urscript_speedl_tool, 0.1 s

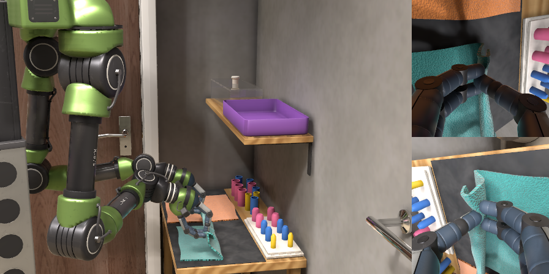R -4 658 1474, 52 85 9, -84 53 -14, 0, tips 0 -7 142, 12 7 144, -12 7 144. L -21 657 1654, 52 85 9, 86 -51 -7, 0, tips 0 1 141, 12 -4 144, -12 -3 144. Base. Camera 1480, 0 24 97, 100 0 0

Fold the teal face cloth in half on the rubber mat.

speedl(in_tool([-0.004, 0.075, 0.009, 0.09, 0.04, -0.03]), a=5) # right
rq_move(255) # right
set_thumb([0.000, 0.000, 0.000]) # right
set_index([0.000, 0.000, 0.000]) # right
set_middle([0.000, 0.000, 0.000]) # right
speedl(in_tool([-0.012, -0.062, 0.006, -0.09, -0.02, -0.02]), a=5) # left
rq_move(255) # left
set_thumb([0.000, 0.000, 0.000]) # left
set_index([0.000, 0.000, 0.000]) # left
set_middle([0.000, 0.000, 0.000]) # left
set_base([0.000, 0.000, 0.00])
